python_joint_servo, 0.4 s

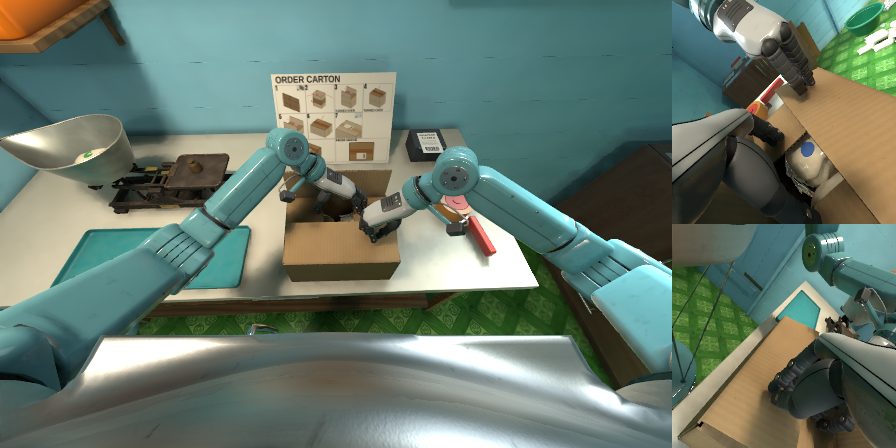R joints 43 40 -52 114 76 -73 -34, 362 -93 172, -1 0 -100, -1 100 1, 0, tips 13 41 123, 23 50 126, 4 49 124. L joints 45 10 -44 83 61 -81 -44, 452 -9 150, 0 0 -100, -1 100 0, 96, tips 16 8 123, 21 -104 125, 4 -107 126. Torso joints 396. Base. Head 0 58. Camera 108 0 638, 53 0 -85, 0 -100 0
right.servo_j([0.743, 0.693, -0.908, 1.996, 1.333, -1.271, -0.594])
right.gripper.move(0.000)
right.move_thumb(0.013, 0.041, 0.123)
right.move_index(0.023, 0.050, 0.126)
right.move_middle(0.004, 0.049, 0.124)
left.servo_j([0.790, 0.170, -0.768, 1.450, 1.068, -1.406, -0.768])
left.gripper.move(0.096)
left.move_thumb(0.016, 0.008, 0.123)
left.move_index(0.021, -0.104, 0.125)
left.move_middle(0.004, -0.107, 0.126)
torso.move(0.396)
base.move(0.000, 0.000, 0.000)
head.move(0.000, 1.019)

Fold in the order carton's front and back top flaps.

right.servo_j([0.722, 0.669, -0.927, 1.911, 1.310, -1.232, -0.666])
right.move_thumb(0.012, 0.042, 0.123)
right.move_index(0.023, 0.048, 0.125)
right.move_middle(0.003, 0.051, 0.125)
left.servo_j([0.978, 0.187, -0.763, 1.521, 1.191, -1.536, -0.612])
left.move_thumb(0.015, 0.012, 0.123)
left.move_index(0.021, -0.106, 0.124)
left.move_middle(0.005, -0.106, 0.125)
head.move(0.001, 1.019)
